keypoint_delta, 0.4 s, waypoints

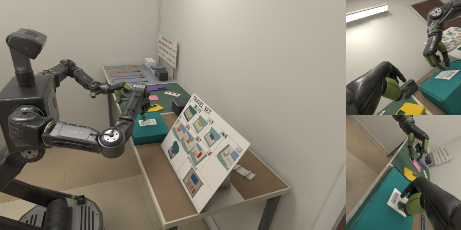R -121 601 1097, 24 97 7, -27 0 96, 3, tips 14 33 124, 16 59 125, 6 44 74, -10 40 66, -22 39 60. L -203 557 1252, 82 57 -11, -56 82 8, 5, tips 15 -32 124, 16 -61 125, 7 -44 74, -10 -40 66, -22 -39 60. Base. Camera 680, 3 47 88, 100 -6 0

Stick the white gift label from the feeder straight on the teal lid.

R541459431467506483478506494t500500500i500502500m500500500r500500500l500500500 L500500500497503500502496499t500500500i500499500m500500500r500500500l500500500 B500500500
